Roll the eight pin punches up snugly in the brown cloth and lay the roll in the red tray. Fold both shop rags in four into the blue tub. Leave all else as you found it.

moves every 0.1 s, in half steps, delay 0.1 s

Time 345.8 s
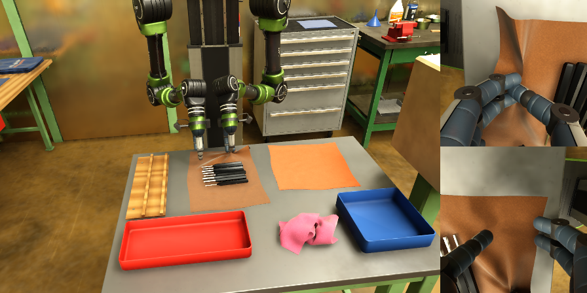C533 R476675504500600503487497599047t500467645i512531647m488531647e429649587 L505674505500600500513500401000t500502643i512500646m488500646e555649584

R500504504
R500506504
R500506504
R500506504
R500506502
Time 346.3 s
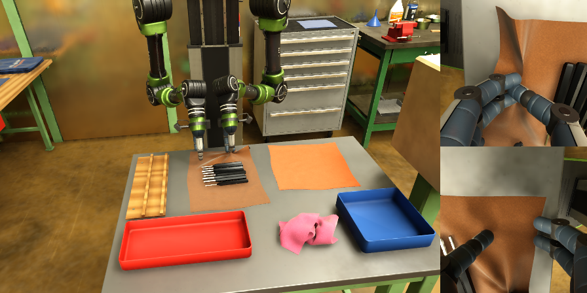C533 R476676505500600503487497599045t500468646i512531647m488530646e428649587 L505674505500600500513500401000t500502643i512500646m488500646e555649584

R500508502
R500508502
R500510502
R500508502
R500508502
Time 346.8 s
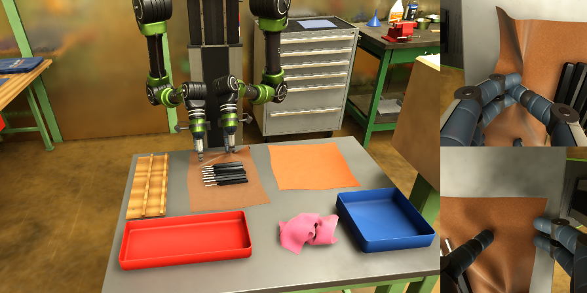C533 R476677505500600503487497599045t500468645i512531647m488530646e428649588 L505674505500600500513500401000t500502643i512500646m488500646e555649584

hold
hold
hold
hold
Rt500498501i500499500
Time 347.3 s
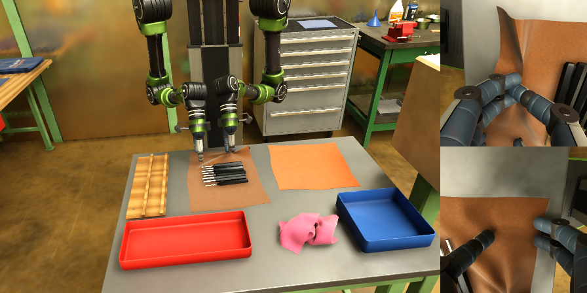C533 R476678505500600502487498599044t500469645i512531647m488530646e428649588 L505674506500600500513500401000t500502643i512500646m488500646e555649584

Rt500499501
Rt500507499i500494499m500495499
R500506502t500515496i500488497m500488498
R500506500t500524492i500481495m500482496
Rt500523491i500481494m500481494
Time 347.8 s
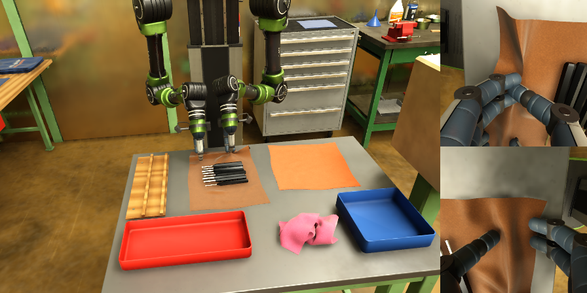C533 R476678505500600503487497599026t500479643i512523645m488523645e428649588 L505674506500600500513500401000t500502643i512500646m488500646e555649584

R500502498t500514496i500487497m500487497 L500498502
R500500498t500504501i500495500m500494500
Rt500495504i500502502m500502502
R500498498t500489506i500508504m500508504
R500498498t500485506i500511504m500511504
